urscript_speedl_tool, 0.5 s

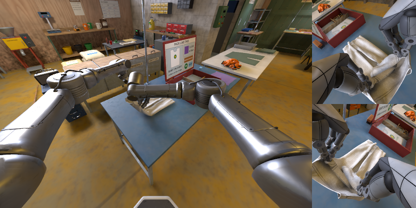R -106 496 536, -28 95 -14, 60 29 74, 0, tips 18 45 134, 25 52 135, 7 57 136, -11 52 131. L -191 496 643, -19 95 -25, -86 -28 -42, 0, tips 18 -48 134, 26 -53 135, 7 -58 136, -11 -52 131. Base. Head 0 42. Camera 647, 0 67 74, 100 0 0

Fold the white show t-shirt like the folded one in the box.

speedl(in_tool([-0.001, 0.003, 0.000, 0.00, 0.00, 0.00]), a=5) # right
rq_move(255) # right
set_thumb([0.000, 0.000, 0.000]) # right
set_index([0.000, 0.000, 0.000]) # right
set_middle([0.000, 0.000, 0.000]) # right
set_ring([0.000, 0.000, 0.000]) # right
speedl(in_tool([0.001, -0.002, 0.000, 0.00, 0.00, 0.00]), a=5) # left
rq_move(255) # left
set_thumb([0.000, 0.000, 0.000]) # left
set_index([0.000, 0.000, 0.000]) # left
set_middle([0.000, 0.000, 0.000]) # left
set_ring([0.000, 0.000, 0.000]) # left
set_base([0.079, -0.100, 0.000])
set_head([0.00, 0.00])
